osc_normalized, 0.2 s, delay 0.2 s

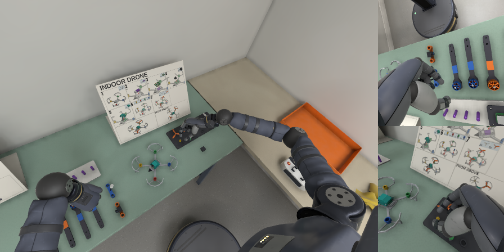R 596 -143 68, -11 53 -84, 97 25 3, 6, tips 15 31 125, 16 62 125, 6 44 75, -10 40 66, -22 39 60. L 578 329 122, 56 12 -82, 72 42 55, 16, tips 15 -25 124, 15 -69 126, 7 -43 74, -10 -40 66, -21 -39 59. Base. Camera 303 214 845, 35 -44 -83, -61 -78 16

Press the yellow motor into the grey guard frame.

[0.010, 0.010, -0.093, 0.000, 0.000, 0.000, 0.86, 0.000, 0.000, 0.000, 0.000, 0.000, 0.000, 0.000, 0.000, 0.000, 0.000, 0.000, 0.000, 0.000, 0.000, 0.000, 0.000, 0.000, 0.000, 0.000, 0.000, 0.000, 0.68, 0.000, 0.000, 0.000, 0.000, 0.000, 0.000, 0.000, 0.000, 0.000, 0.000, 0.000, 0.000, 0.000, 0.000, 0.000, 0.000, 0.000, 0.000]
